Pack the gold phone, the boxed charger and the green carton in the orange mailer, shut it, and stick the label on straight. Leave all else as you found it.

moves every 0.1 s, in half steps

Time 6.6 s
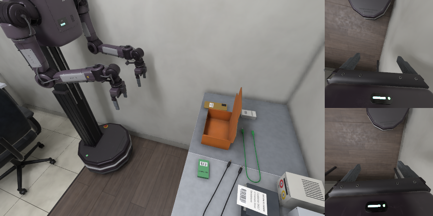C543 R431662441500600500521500598110e340610439 L455668510500600500521500598110e371610546

R498498500 L498498500
R486494505500510496500 L494496503497492494500
R471488513499524490500 L488490505493478487500
R448482522499538488500 L479482508490464477500
R430476527501552488500 L473478511487454469500
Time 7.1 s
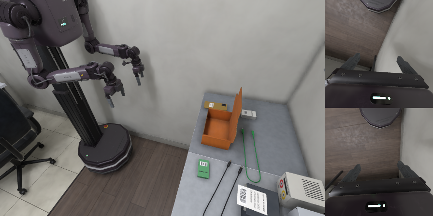C543 R423659445507600499542498591110e332610436 L452666511513599495501504600110e364610550

R421472532501560492500 L469476513485446469500
R421472532504560496500 L467474515483442476500
R434478527504550500500 L465474516482440486500
R454486519504536502500 L463474516479438496500
R473492511502522502500 L459474516478438498500
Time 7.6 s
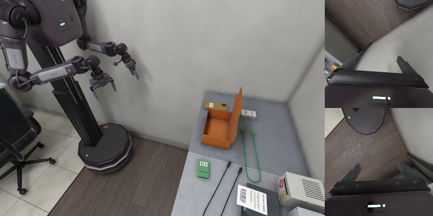C543 R406653452509600498578495563110e318605423 L443659515532595492449524583110e347607560

L459472516476440497500
L459472516475442493500
L461472516475444489500
L469478513477454488500
L479484512483466490500
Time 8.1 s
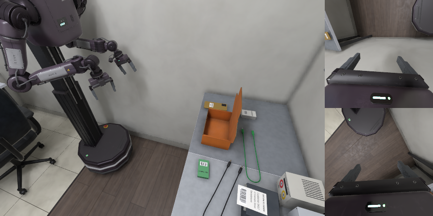C543 R405653452508600498579495562110e318605422 L433652519544589489420544541110e327600554

L489490507491480493500
hold
hold
hold
hold
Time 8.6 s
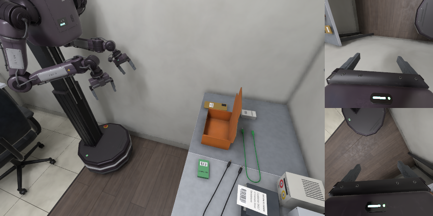C543 R406653452508600498579495562110e318605422 L433651520546588490419546535110e323598551

L496498500500500500500
R496498500
R496498502
R496498502
hold
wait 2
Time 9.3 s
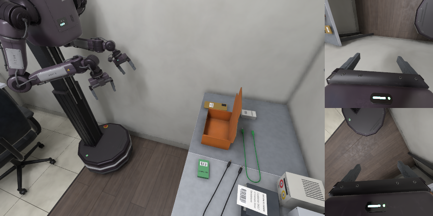C543 R405653452508600498579495562110e318604422 L432651520546588490419546535110e323598551

B502500499
B506500498
B511499496
R502500500 B517498494
B523498492
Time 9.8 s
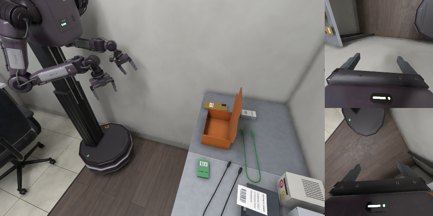C543 R408652450509600498579495561110e321604421 L436651518546588489419547536110e328598550

B528498491
B533497489
B537496487
B542496485
B545496484
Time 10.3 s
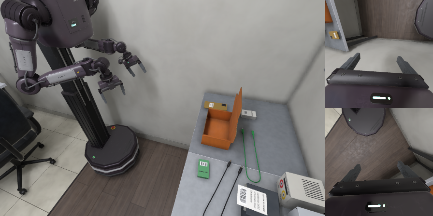C543 R424653441508600497582495557110e336604415 L455651507546588487421547540110e348598544

B549496483
B552495482
B555495481
B558494480
B559494480
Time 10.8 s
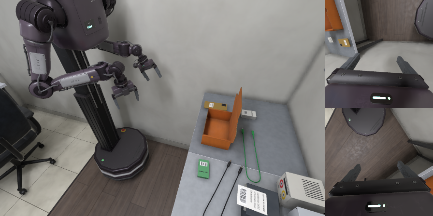C543 R448653425508600497586495551110e358604406 L484651489545588484424546545110e379598534

B560494479
B561495479
B561495479
B561494479
B560494479
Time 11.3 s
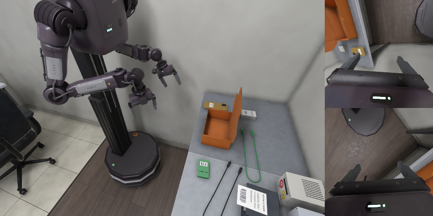C543 R471653408508600496589495545110e382604394 L512651469543588481427546551110e414598519

B559494480
B557495480
B554495481
B551495482
B548495484
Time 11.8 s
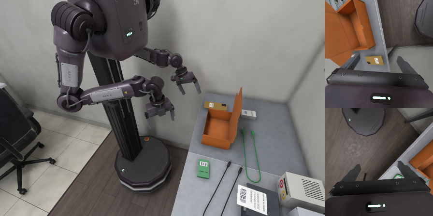C543 R494653387507600496592495538110e403604380 L539651445542588478432546556110e444598504

B545496485
B541496486
B536497487
B531497489
B526498491
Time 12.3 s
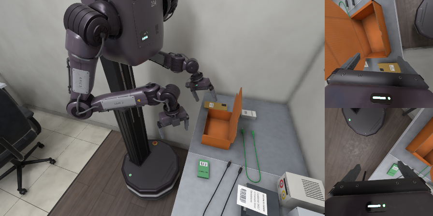C543 R510653370507600495594495532110e417604370 L558651425540588476435546560110e465597491

B521498493
B516499494
B510499496
B504500499
hold
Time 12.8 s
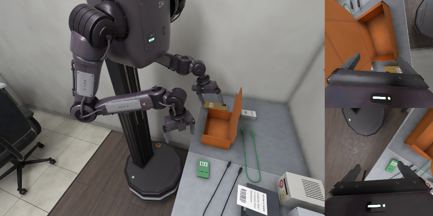C543 R515653365507600495595495531110e422604366 L564651419540588475436546561110e472597487

hold
hold
hold
hold
hold
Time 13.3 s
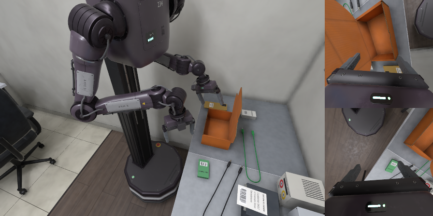C543 R515653365507600495595495531110e423604367 L564651420540588475436546561110e472598486

hold
hold
hold
hold
L510510520509512500474
